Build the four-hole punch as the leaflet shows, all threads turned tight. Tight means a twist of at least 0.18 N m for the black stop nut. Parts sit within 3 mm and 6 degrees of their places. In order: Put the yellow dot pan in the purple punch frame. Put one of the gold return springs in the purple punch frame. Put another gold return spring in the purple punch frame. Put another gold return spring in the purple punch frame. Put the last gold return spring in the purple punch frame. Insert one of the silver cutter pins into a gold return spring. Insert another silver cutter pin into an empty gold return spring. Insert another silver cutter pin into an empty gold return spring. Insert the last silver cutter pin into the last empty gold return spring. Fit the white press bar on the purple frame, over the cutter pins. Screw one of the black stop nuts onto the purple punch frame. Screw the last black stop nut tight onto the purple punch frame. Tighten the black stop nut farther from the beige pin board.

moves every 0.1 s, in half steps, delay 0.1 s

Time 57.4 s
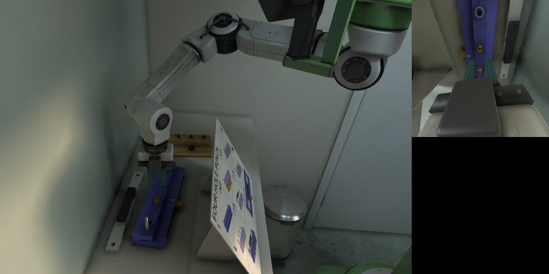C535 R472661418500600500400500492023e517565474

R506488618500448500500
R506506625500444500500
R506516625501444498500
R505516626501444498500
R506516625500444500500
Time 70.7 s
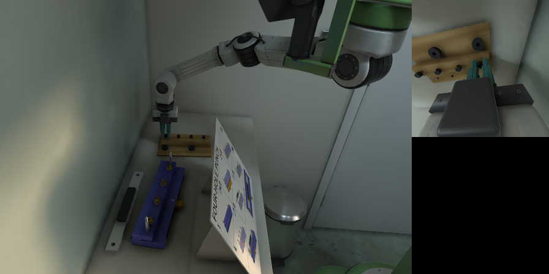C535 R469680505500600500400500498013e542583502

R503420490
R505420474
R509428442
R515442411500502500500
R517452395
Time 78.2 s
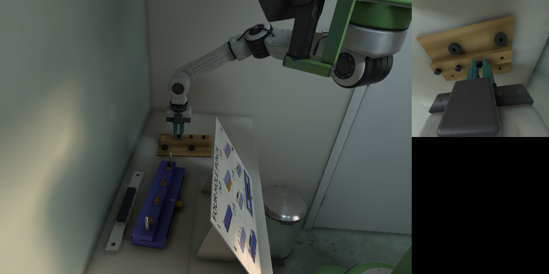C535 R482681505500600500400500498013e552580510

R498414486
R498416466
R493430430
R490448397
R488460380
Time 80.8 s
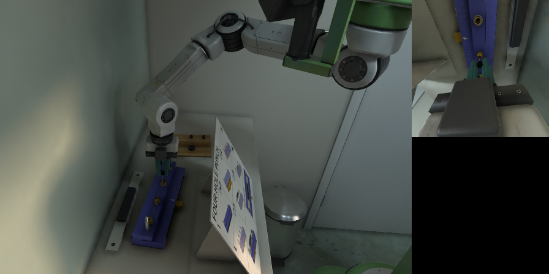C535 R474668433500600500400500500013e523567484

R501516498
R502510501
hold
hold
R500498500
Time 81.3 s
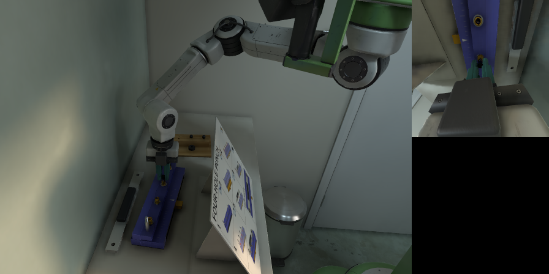C535 R474672433500600500400500500013e523569483

R500500500
R500510500
R500518500500500500510
R500514500500500500509
hold
hold
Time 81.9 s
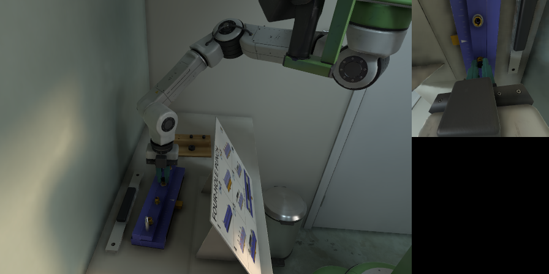C535 R474675433500600500400500500013e523571483

R501500498
hold
hold
hold
R500468503
R501436508
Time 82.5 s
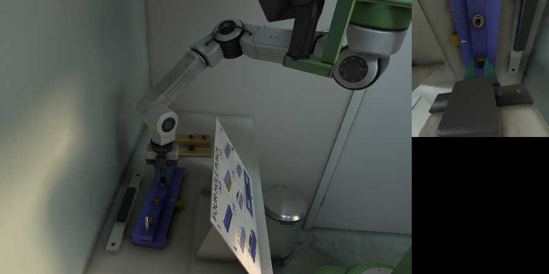C535 R475674433500600500400500500022e523571483

R509422532
R519432562501500498506
R526462595
R532492614
R536512625498498499500
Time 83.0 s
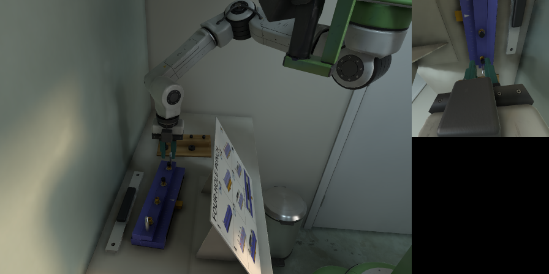C535 R479659449500600500400500500022e531560493

R536514625
R536516625
R534516624
R536516625
R534516624502498501500
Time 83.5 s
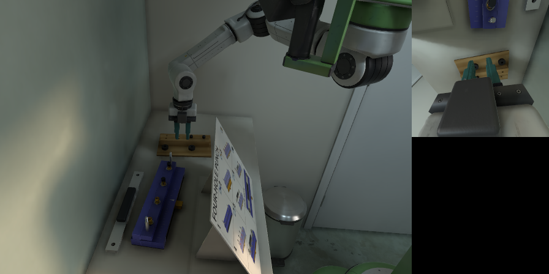C535 R488663482500600499400500499028e550561510

R531530611
R526544592
R517552558
R507548528
R502530507
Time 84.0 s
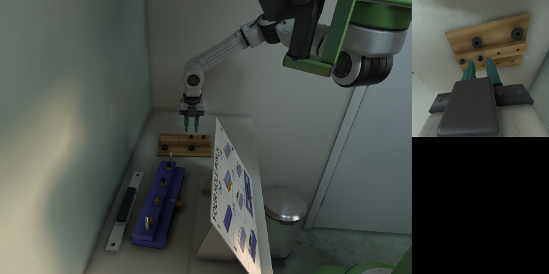C535 R495674505500600500400500498028e563569517

R502512501
R500500500
hold
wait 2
R498510499
R500522500
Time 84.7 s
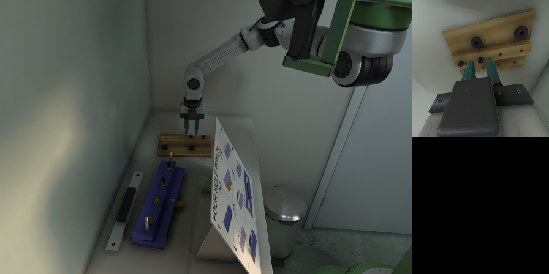C535 R495676506500600500400500498028e562571516

R500524500
R500518500
R500510500
hold
hold
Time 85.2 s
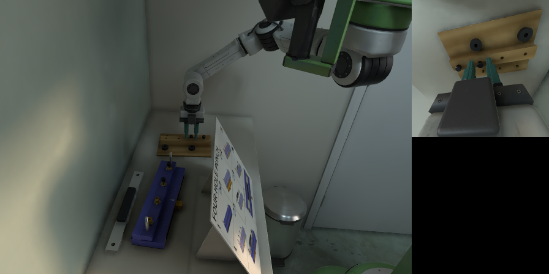C535 R494681506500600500400500498028e561575516

R501498498500500500472
hold
hold
R500500500
hold
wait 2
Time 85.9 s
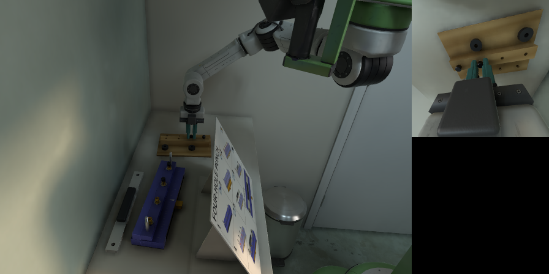C535 R495681506500600500400500498014e561575516

hold
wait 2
R500470500
R500440497
R497418488
R493418470
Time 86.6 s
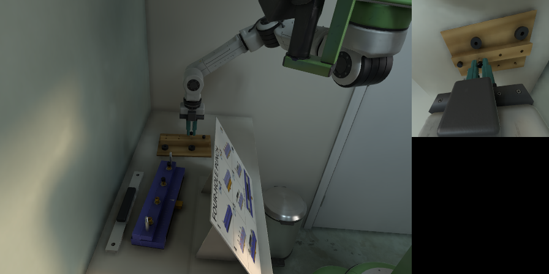C535 R494675505500600500400500498013e562570516

R484432435
R478454403
R473468387
R471472383
R471474383498502499500
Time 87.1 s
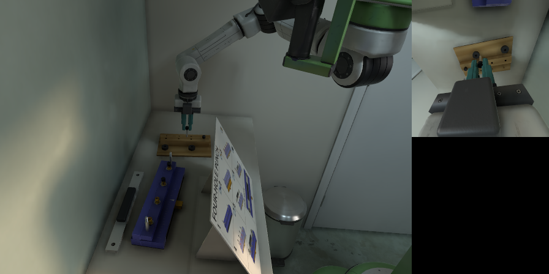C535 R490660487500600500400500498013e556558513

R471474383
R471474383
R471474383
R474474382
R474474382
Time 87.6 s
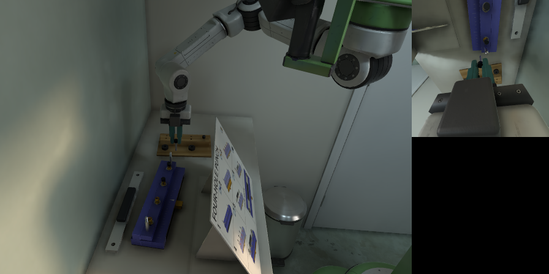C535 R482653455500600500400500499013e538554500

R471474383500502500500
R471478385
R473496389
R476518399
R482548424
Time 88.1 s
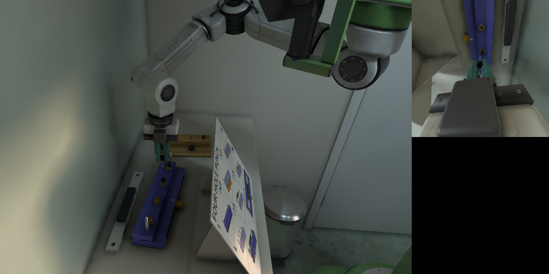C535 R474648425501600500400501500013e522553481

R489566454
R496566479
R499552492
R500528500
hold
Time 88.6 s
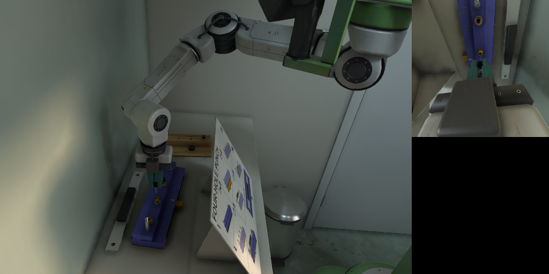C535 R472662413501600500400501500013e516564470

R500500500
hold
R500502500
R500510500
R500522500
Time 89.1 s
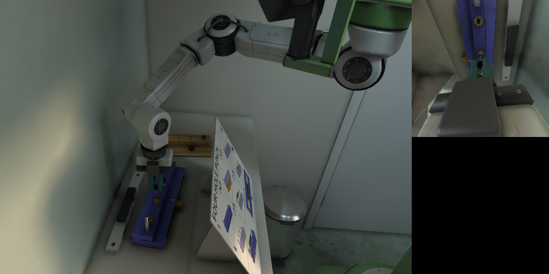C535 R472664413500600500400500500013e515565470

R500528500
R502526501
R502522501
R500518500
hold
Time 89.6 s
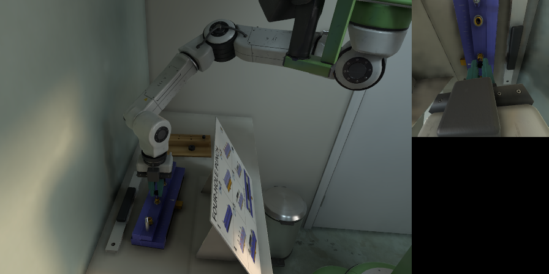C535 R472671413501600500400501500013e515570469

R501502498
hold
hold
R500510500
R500518500500500500510
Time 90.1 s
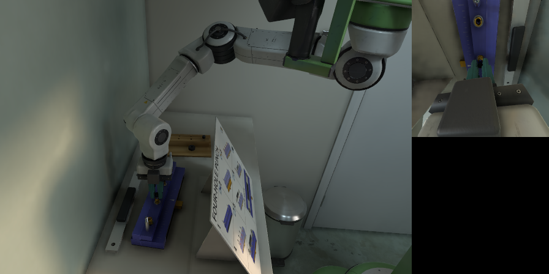C535 R472672413500600500400500500013e515570469

R500516500500500500509
hold
hold
hold
hold
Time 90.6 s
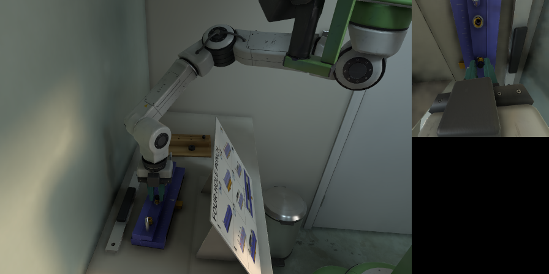C535 R472675413500600500400500500022e515572468

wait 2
R502468501
R502438507
R511422528
R522430554500500500506
R533456585
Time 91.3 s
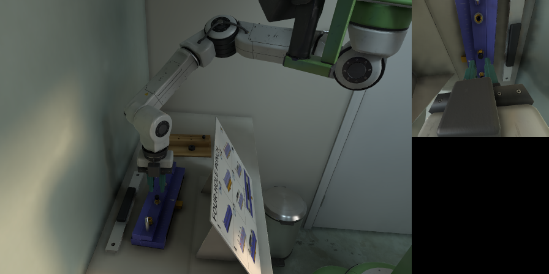C535 R473662417500600500400500500022e518562476

R540488606
R546506618
R546510618500498500500
R546512618
R545512619
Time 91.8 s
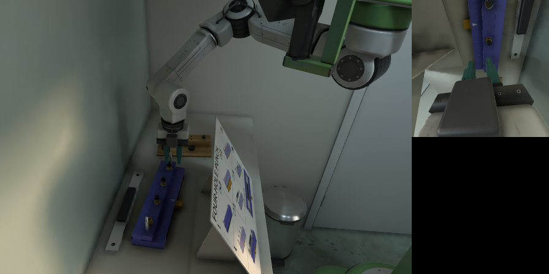C535 R483660443500600500400500500028e531557493

R546512618
R546512618
R546512618
R545510619500498500500
R546510618
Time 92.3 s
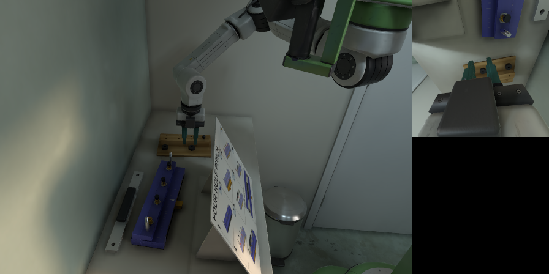C535 R495663474500600500400500499028e552557511

R546514615
R540528603
R532542587
R519550554
R510548523e509544504
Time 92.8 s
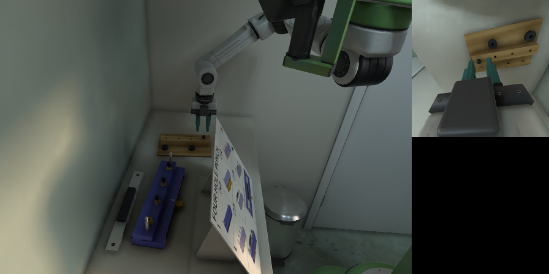C535 R506670503500600499400500498028e570562519

R504530505e502532501
Re500510500
hold
hold
R498512499
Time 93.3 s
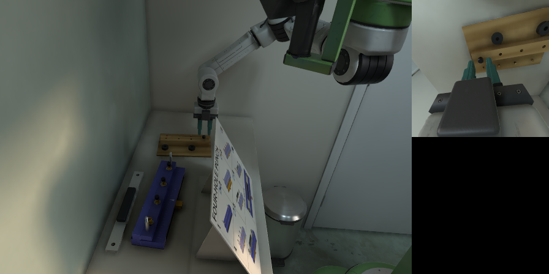C535 R508676506500600500400500498028e572567520

R498520499
R500524500
R500518500
R500510500
hold
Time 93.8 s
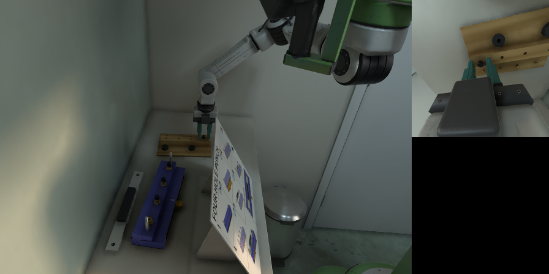C535 R508681506500600500400500498028e571571520

hold
R501500498500500500472
hold
hold
R500498500
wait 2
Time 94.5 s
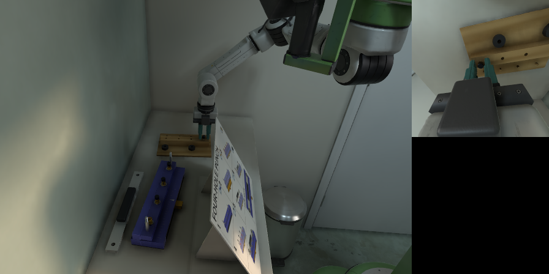C535 R508681506500600500400500498016e571571520

hold
hold
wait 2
R500470500
R500440497
R494420485
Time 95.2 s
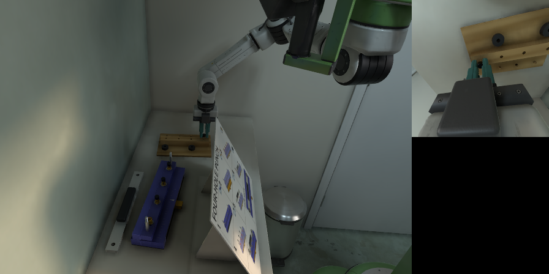C535 R508677506500600500400500498013e571570520

R490420467
R478440433
R466466402
R461484385
R461488383
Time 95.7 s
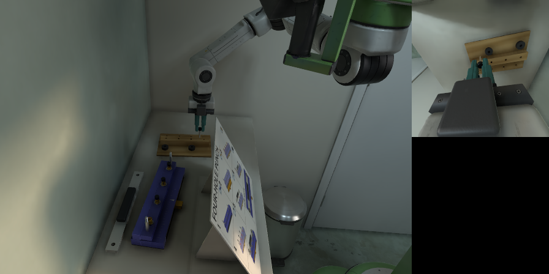C535 R502662489500600500400500498013e566557518

R461490383
R461488383
R461488383500502500500
R461488383
R461490383
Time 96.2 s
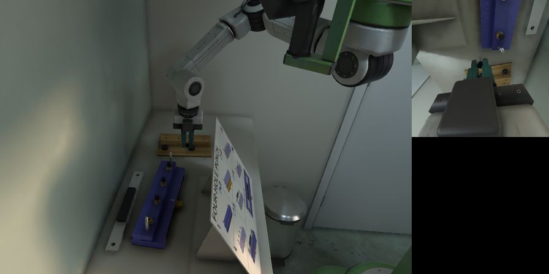C535 R491660458500600500400500499013e545556506

R461490383
R460488384
R460488384
R461488385
R461488383
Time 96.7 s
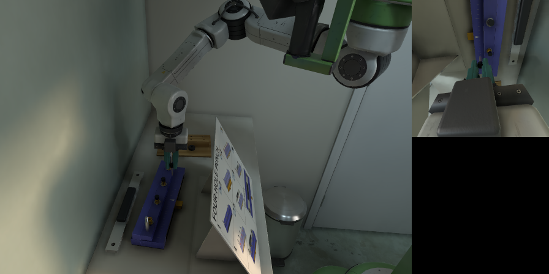C535 R481657427500600500400500499013e526558487

R461488383499502502500
R461494385
R466508396
R471526413500500500500
R483540447
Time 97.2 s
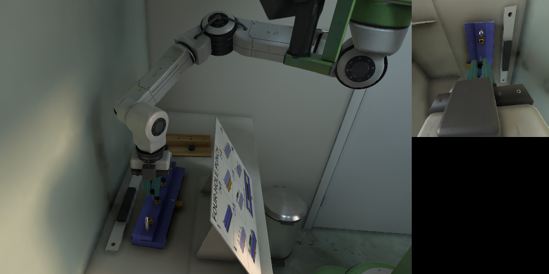C535 R471657398500600500400500500013e512562463

R493542480
R498528499
hold
hold
R500498500
R500500500
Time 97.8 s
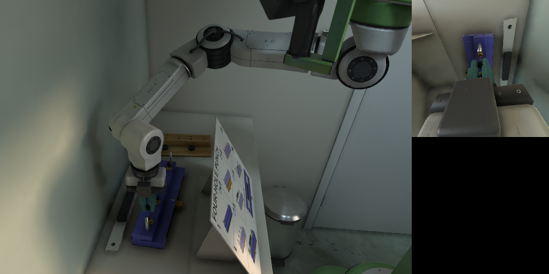C535 R469664393500600500400500500013e510569455

R500504500
R502510501
R502516501
R502522501
R500524500
R501522498
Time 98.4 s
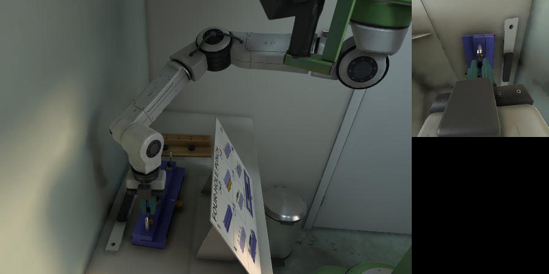C535 R469667393500600500400500500013e510571454

R501516498
R500514500
hold
hold
hold
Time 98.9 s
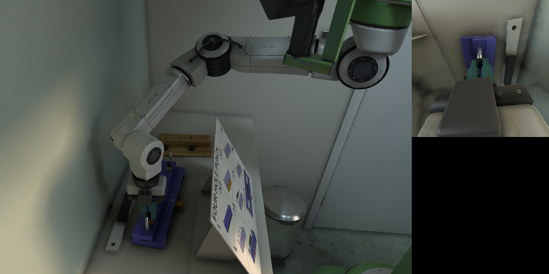C535 R469672393500600500400500500013e510574453

R500510500
R500520500500500500510
R500516500500500500509
hold
hold
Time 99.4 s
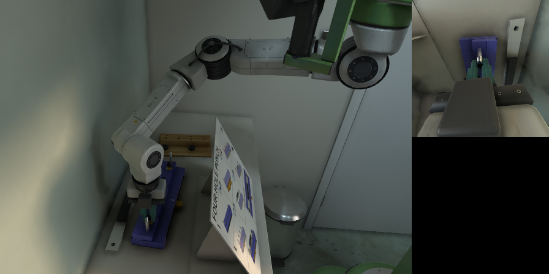C535 R469675393500600500400500500018e510576453

hold
hold
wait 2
R498472503500500500539
R492448511496500502500
R473450535489502504500
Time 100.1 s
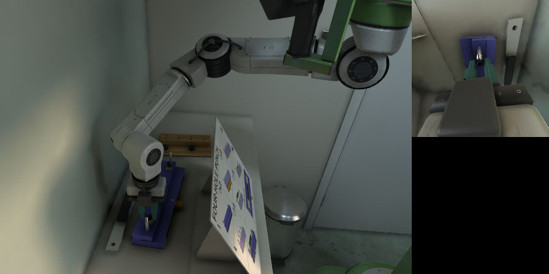C535 R468671393500600499400500500022e510575453

R455474559482504507500
R441506575478506509500
R437532577477506510500
R439550574477506510500
R446554565480506510500
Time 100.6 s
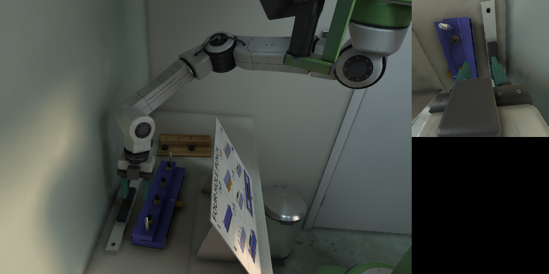C535 R455671410492598482400493505053e516577469

R469552541488504506500
R488546516495502504500
R499528502
hold
hold
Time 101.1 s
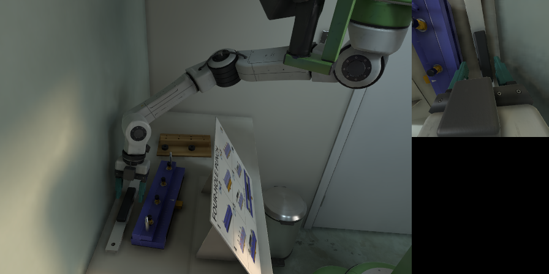C535 R449681418488596475401490508061e520591472

hold
R498506499
R500512497
R501520498
R502522501
R502522501
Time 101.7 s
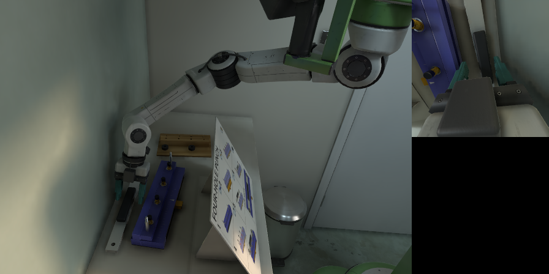C535 R449685418488596475401490508061e520593470

R500518500
hold
hold
R501500498
R501500498500500500460
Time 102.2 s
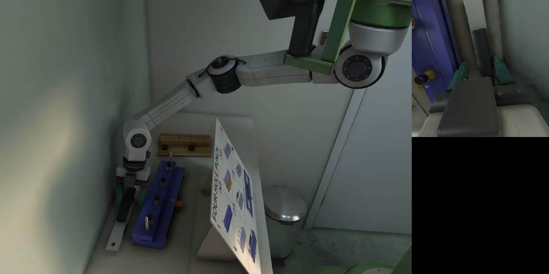C535 R449688418488596475401490508061e520595469

R500500500500500500460
R500498500500500500460
hold
hold
R500500500500500500460
R503502500500500500460
